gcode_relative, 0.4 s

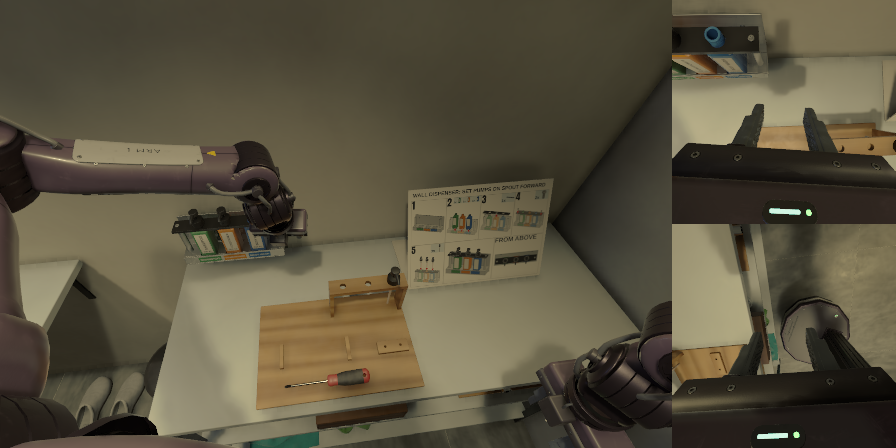R 325 -278 231, 2 -4 -100, -92 -38 0, 50. L 552 263 269, 45 14 -88, 28 -96 0, 46. Base. Head 16 47. Camera 132 22 809, 65 19 -73, 28 -96 0

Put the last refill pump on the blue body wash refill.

T1 G91 G1 X0.2 Y-0.8 Z-0.3
T2 G91 G1 X-5.4 Y-113.8 Z-14.0 A0.2 B0.0 C-2.6 S46.2
